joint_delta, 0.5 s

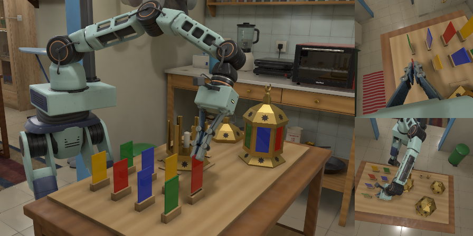R joints -40 67 -45 57 10 65 88, 687 83 147, 14 -51 -85, -96 -27 0, 3. Torso joints 387. Camera 1311 -483 480, -75 60 -28, 62 79 2

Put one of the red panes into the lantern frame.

R434401476537469576501497
